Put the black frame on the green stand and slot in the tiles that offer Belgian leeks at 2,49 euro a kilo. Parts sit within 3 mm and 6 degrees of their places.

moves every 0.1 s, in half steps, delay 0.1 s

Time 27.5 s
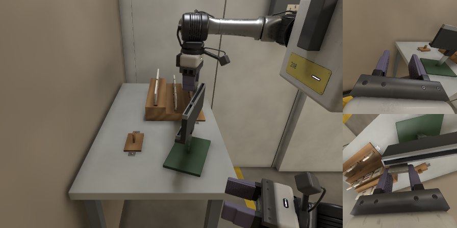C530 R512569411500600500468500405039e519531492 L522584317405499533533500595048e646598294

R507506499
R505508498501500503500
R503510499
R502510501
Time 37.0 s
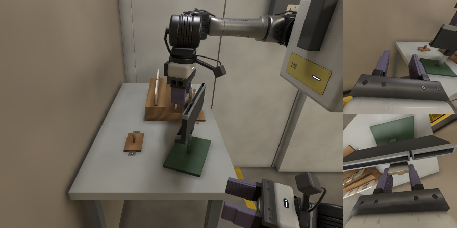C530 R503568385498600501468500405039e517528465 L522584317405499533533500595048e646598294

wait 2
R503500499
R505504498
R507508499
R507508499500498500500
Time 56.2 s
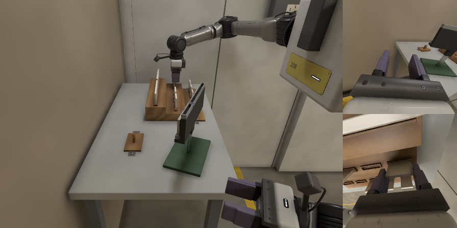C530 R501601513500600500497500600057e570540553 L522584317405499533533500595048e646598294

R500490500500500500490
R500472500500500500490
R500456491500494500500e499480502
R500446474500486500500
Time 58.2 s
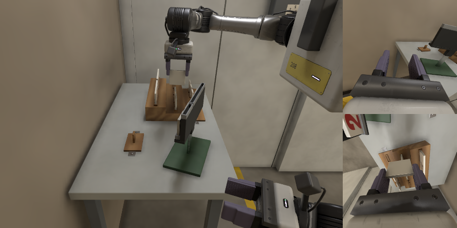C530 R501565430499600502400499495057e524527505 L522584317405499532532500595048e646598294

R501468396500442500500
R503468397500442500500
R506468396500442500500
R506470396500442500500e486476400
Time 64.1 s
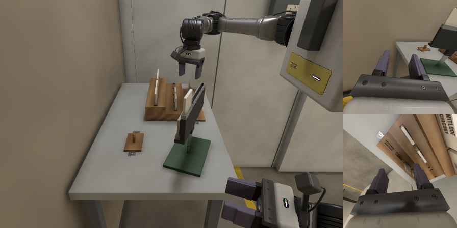C530 R515579465500600501418500558062e549535539 L522584317405499533533500595048e646597294

R517534601500554500500
R517530601500554500500
R517528601500552500500
R519528602500552500500
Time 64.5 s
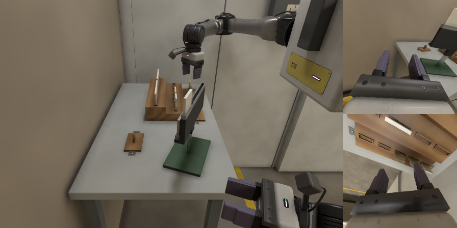C530 R519586487500600500448500586062e568536552 L522584317405499533533500595048e646597294

R519528602500554500500
R517530597502550501500
R516530590502546501500
R512532573500538500500
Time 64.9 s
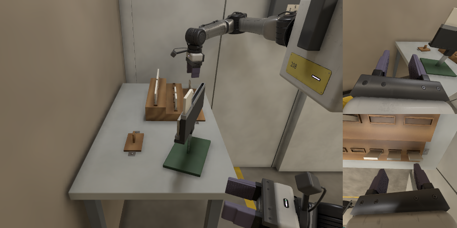C530 R523592509500600500484500599062e586535559 L522584317405499533533500595048e646597294

R508534551500526500500
R503530528500514500500
R502524510
R500516500
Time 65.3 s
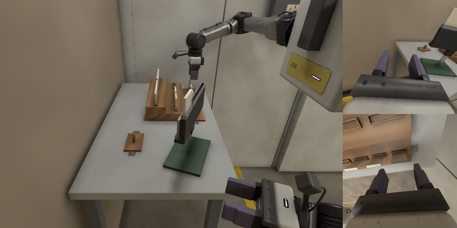C530 R524599516500600500497500600062e591535560 L522584317405499533533500595048e646597294

R500508500
hold
hold
hold
R501510498500502500491
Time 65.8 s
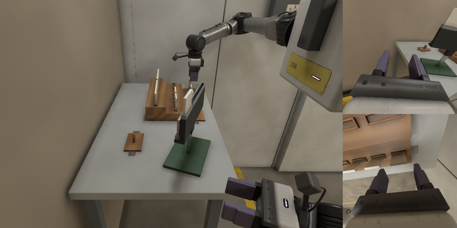C530 R524600516500600500497500600062e590536560 L522584317405499533533500595048e646597294

R501520498
R500528500
R500530500502500501500
R500524500
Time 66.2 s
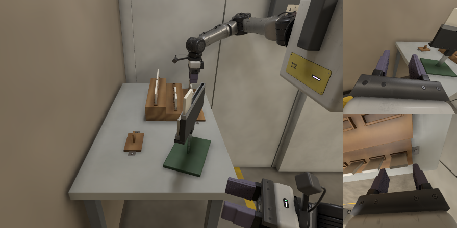C530 R524605516500600500498500600053e589537560 L522584317405499533533500595048e646597294

R500514500
R500506500
hold
hold
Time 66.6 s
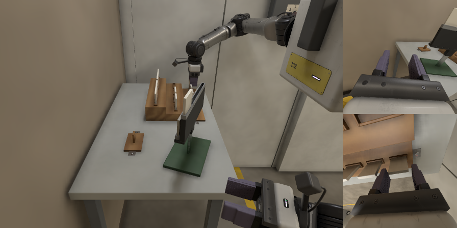C530 R524607516500600500498500600053e589537560 L522584317405499533533500595048e646597294

R500500500500500500460
R500500500500500500460
R500500500500500500460
hold
R500500500500500500460
R500500500500500500460
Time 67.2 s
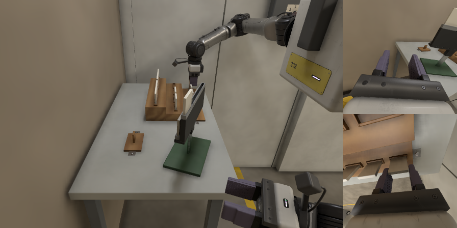C530 R524607516500600501498499600039e589537560 L522584317405499533533500595048e646597294

R500500500500500500490
R500500500500500500490
R500496500500500500490
R500482500
R497464497
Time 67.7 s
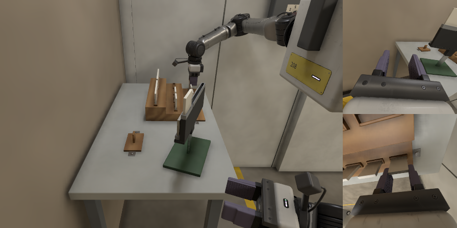C530 R524606516500600500498500600039e589537560 L522584317405499533533500595048e646597294

R488450486500492500500
R475444472500480500500e472492494
R459446449500464500500e444496484
R447450431500452500500e422502475
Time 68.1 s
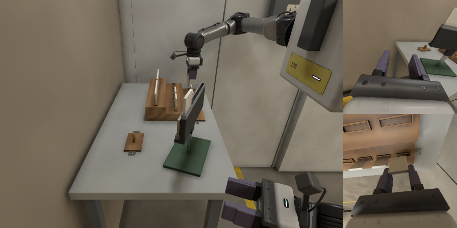C530 R519594510500600500483499599039e583536558 L522584317405499533533500595048e646597294

R451456418500442500500e417500471
R462460407499436502500
R475462402499432502500
R483466399499430502500
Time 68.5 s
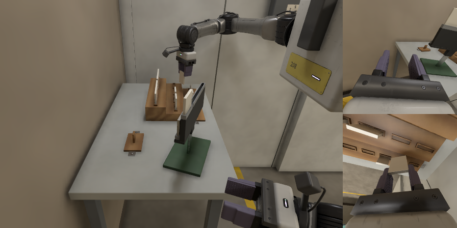C530 R511585490499600500440499580039e565536551 L522584317405499532532500595048e646597294

R488468397499430502500
R491468396499430502500e426490450
R494468397499430502500e425486441
R497468396499430502500e428490439
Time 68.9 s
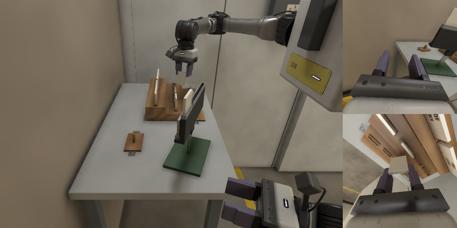C530 R509578467498600499407498537039e549534539 L522584317405499532532500595048e646597294

R497470396499428502500e428486430
R495472395499428502500e432486425
R492472397499428502500
R491474394499428502500
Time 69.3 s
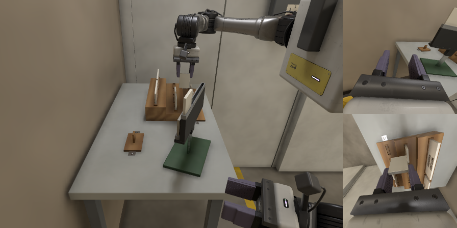C530 R508571444497600498402497483039e534531523 L522584317405499533533500595048e646598294

R491476396499430502500
R489478395499430502500
R484480395499428502500
R484484395499428502500e463486404
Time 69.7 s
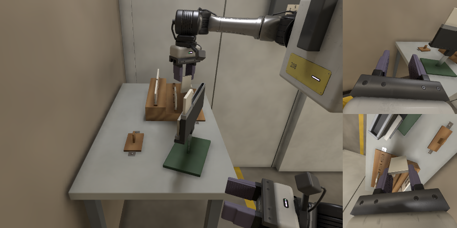C530 R505567421498600496425496434039e523530502 L522584317405499532532500595048e646598294

R486488400499432502500
R491496409498438504500
R502506431498454504500
R510512452499470502500
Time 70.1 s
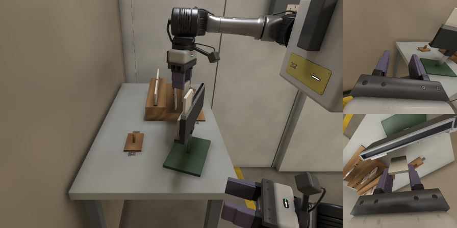C530 R504566401498600495462495408039e518528484 L522584317405499532532500595048e646598294

R513516475500486500500
R513514490
R507510499
R502504501
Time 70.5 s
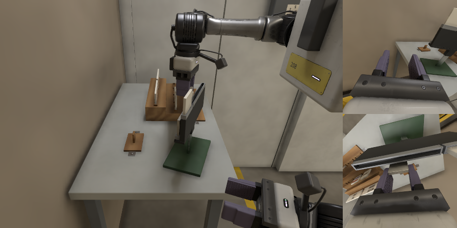C530 R506568397499600495468495405039e517530480 L522584317405499533533500595048e646597294

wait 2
R503500499
R507504499
R508506497
R508508497
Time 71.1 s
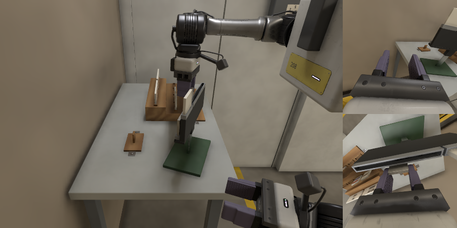C530 R507569397499600495467495406039e517531480 L522584317405499533533500595048e646597294

R505508498
R503510499502500501500
R503510499
R503512499
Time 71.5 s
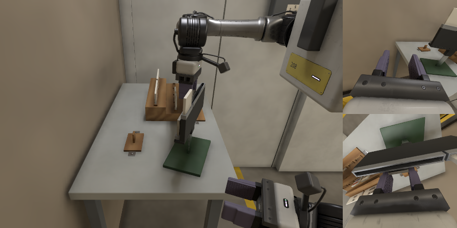C530 R508571397498600496467496406039e517532480 L522584317405499533533500595048e646597294

R500512500
R499512502
R500510500
R500510500
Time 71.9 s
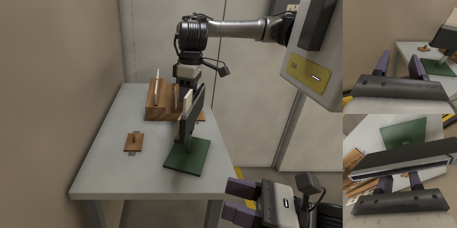C530 R508574397498600496467496406039e517533480 L522584317405499533533500595048e646597294

R500506500
hold
R500500500
hold
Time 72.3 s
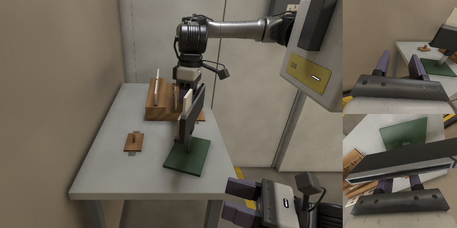C530 R508575397498600496467496406039e517534480 L522584317405499533533500595048e646597294

hold
R500500500500500500510
R500500500500500500504
hold
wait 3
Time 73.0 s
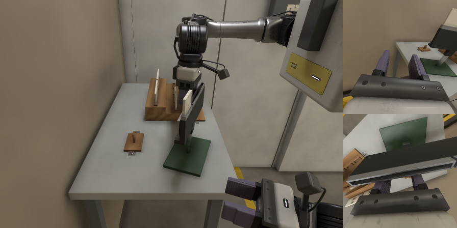C530 R508575397498600496467496406048e517534480 L522584317405499533533500595048e646597294

hold
hold
R500488500
R500466500
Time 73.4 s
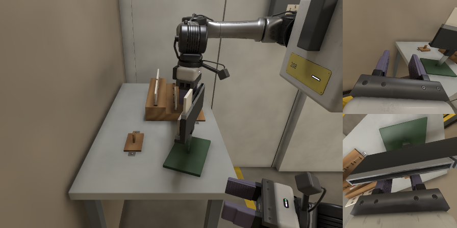C530 R508574397498600496467496406043e517533480 L522584317405499533533500595048e646597294

R498454504500506500500
R495460511498516499500e502472512
R493472527498532499500
R488482547500554500500
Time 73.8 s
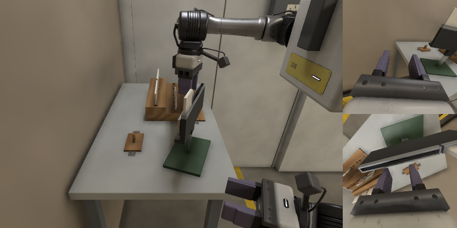C530 R507565400498600495455495411043e518528483 L522584317405499533533500595048e646597294

R485490559498572499500
R483496565498580499500
R481502568499582497500
R481506568499584497500e518496558
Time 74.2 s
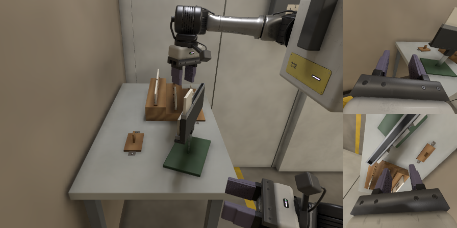C530 R504564414496600496413495450043e520528495 L522584317405499533533500595048e646597294

R481508568498586499500
R481506568498586499500
R481508568499584497500
R480510566499584497500
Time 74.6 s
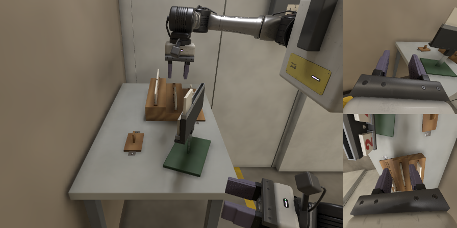C530 R500566429495600497401496513043e525528508 L522584317405499533533500595048e646598294

R480510566498584499500
R480510567498584499500
R480510566498584499500e525502543
R480512566498586499500e526498540
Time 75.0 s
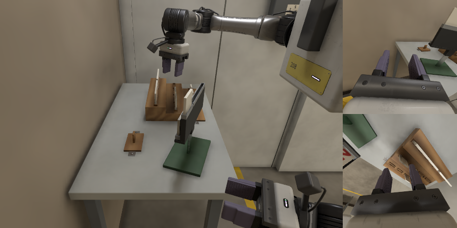C530 R495568443495600499429497570043e531530518 L522584317405499533533500595048e646597294

R479512565498586499500
R479512569499584497500
R478510571499584497500
R480512572498584499500
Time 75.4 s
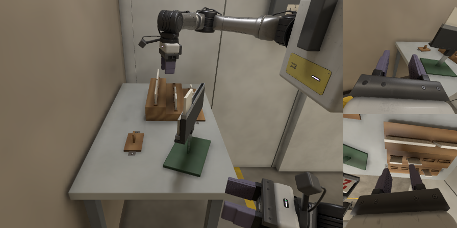C530 R490571458496600500485499599043e536531526 L522584317405499533533500595048e646598294

R480512572498584499500
R481512575498584499500e528500532
R480512576498584499500e527496529
R479510578498584499500
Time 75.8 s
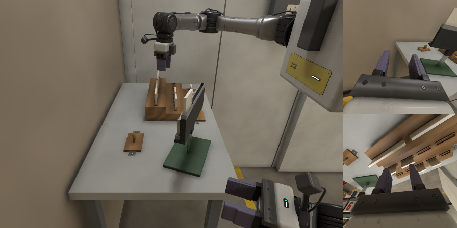C530 R486573475498600501548500588043e543531534 L522584317405499533533500595048e646598294

R481512579499584497500
R481514579499584497500
R480518576500584500500
R481522575500580500500
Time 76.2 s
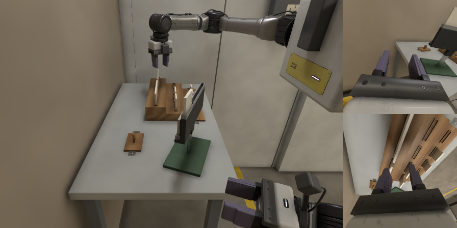C530 R481576492499600501591500541043e548533539 L522584317405499533533500595048e646598294

R483530565498568499500
R488536547498550499500e513506510
R493536527500530500500
R497528512502514501500
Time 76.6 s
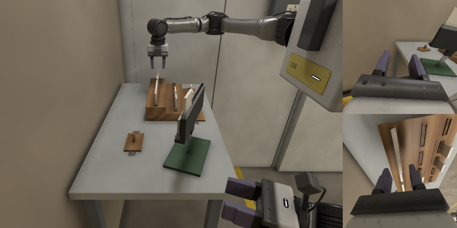C530 R478584503500600500600500503043e550535541 L522584317405499533533500595048e646597294

R499520502
hold
hold
hold
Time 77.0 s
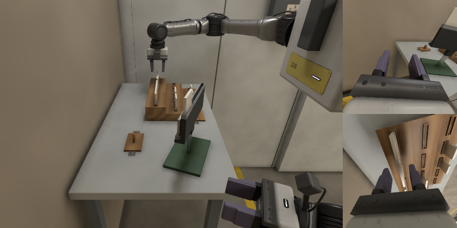C530 R478586503500600500600500501043e550536541 L522584317405499533533500595048e646597294

R501514498500496500483
R501528498
R501540498498498499500
R500542500
